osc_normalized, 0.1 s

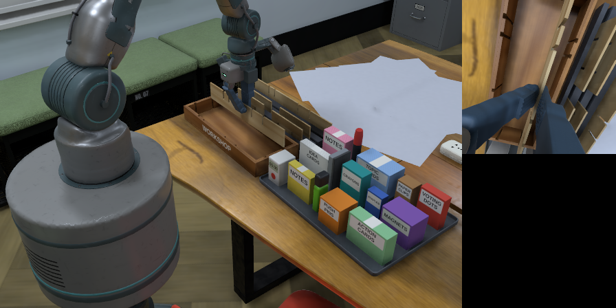R 492 -70 842, 0 -3 -100, 94 -35 1, 3. Base. Camera -513 -756 1556, 66 48 -58, 57 -82 -3

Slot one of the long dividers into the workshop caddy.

[0.002, 0.002, -0.015, 0.000, 0.000, 0.000, 1.00, 0.000, 0.000, 0.000]
